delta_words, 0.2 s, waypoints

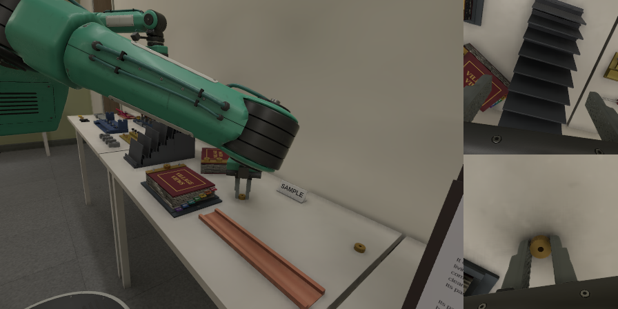R 58 380 738, 0 100 0, 99 0 -11, 23. L -310 32 1065, 0 100 0, -71 0 71, 110. Base. Camera 395, 2 31 95, 100 -6 0

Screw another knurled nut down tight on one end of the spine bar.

R left 19 up 64 away 11 ccw 14 close 22 L right 0 tipaway 0 B500500500
